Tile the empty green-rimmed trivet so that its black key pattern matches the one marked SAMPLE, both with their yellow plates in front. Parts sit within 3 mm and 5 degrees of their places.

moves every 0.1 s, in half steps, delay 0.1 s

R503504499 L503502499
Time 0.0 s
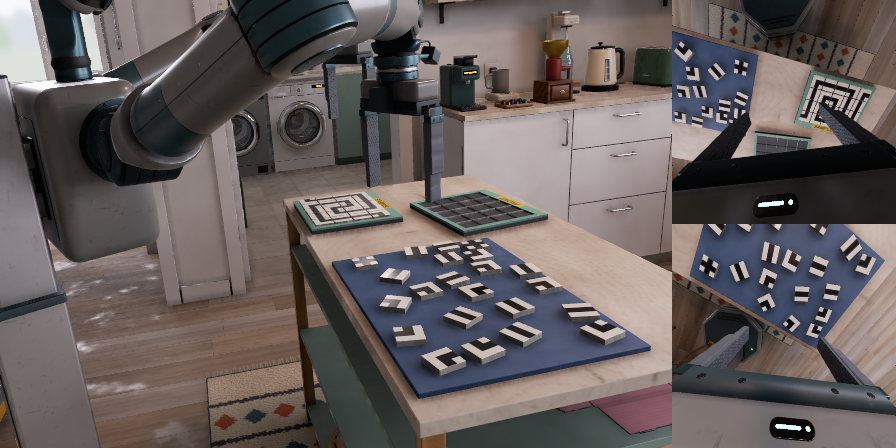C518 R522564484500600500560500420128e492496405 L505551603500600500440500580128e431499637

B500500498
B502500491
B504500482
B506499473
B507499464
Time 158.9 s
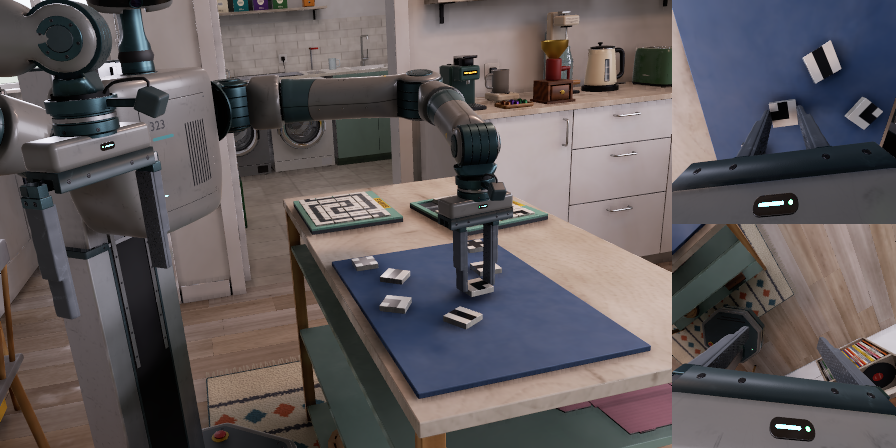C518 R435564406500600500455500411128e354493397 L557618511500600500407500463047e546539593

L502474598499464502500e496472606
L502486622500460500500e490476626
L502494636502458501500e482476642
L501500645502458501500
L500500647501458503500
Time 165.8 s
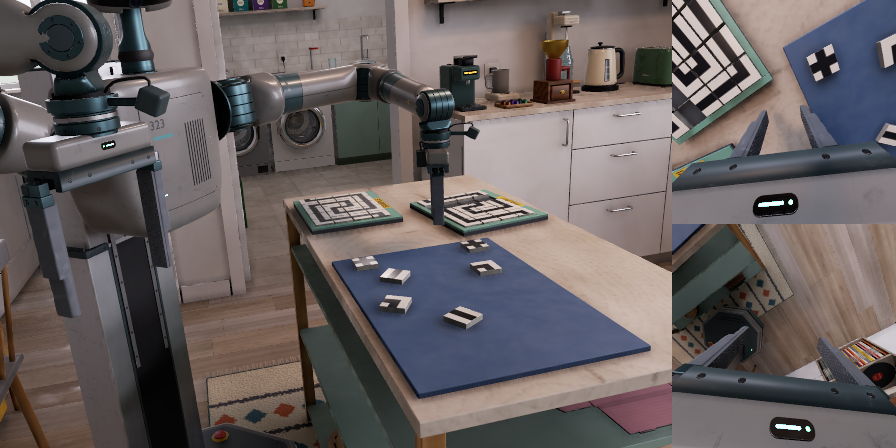C518 R435564406500600500455500411128e354493397 L552612591501600501490501400060e521536666

L493504349499528502500e569490390
L493504349498528499500e564484384
L492504350498528499500e558490378
L492502350498528499500
L492502350500528500500
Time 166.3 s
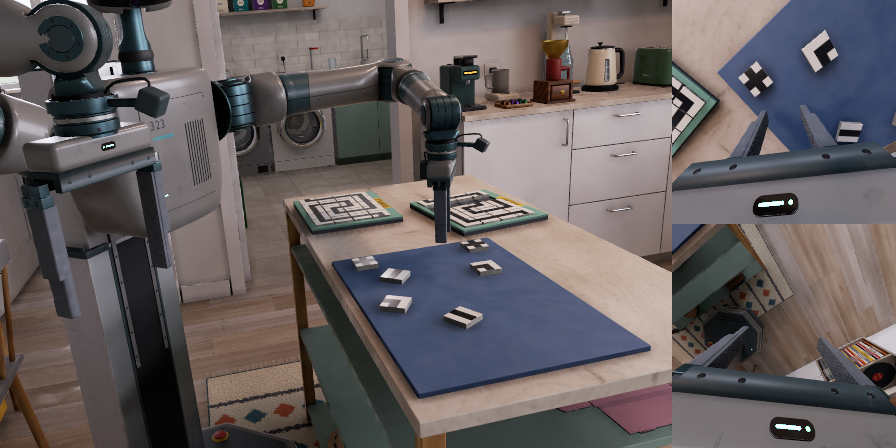C518 R435564406500600500455500411128e354493397 L551612561500600501472501404060e537535641

L493504349500528500500
L493504349500528500500
L492504347498528499500e524490364
L492504347497528501500e517492364
L492504350498528499500
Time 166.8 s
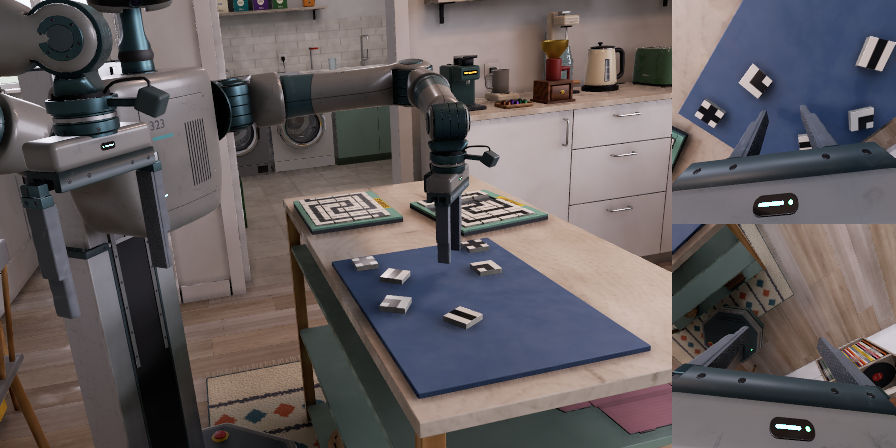C518 R435564406500600500455500411128e354493397 L549612532500600501454501411060e545535613

L493502349498528499500
L494504351498528499500
L494510359498528499500
L495516371498526499500
L496522391498524499500
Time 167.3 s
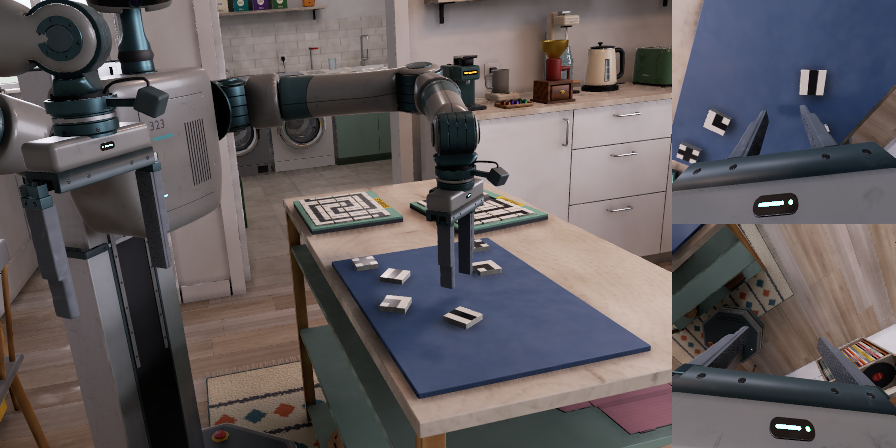C518 R435564406500600500455500411128e354493397 L547612502500600501438501422060e546536585

L498526417498522499500
L501526445498516499500
L502524468
L503516485
hold
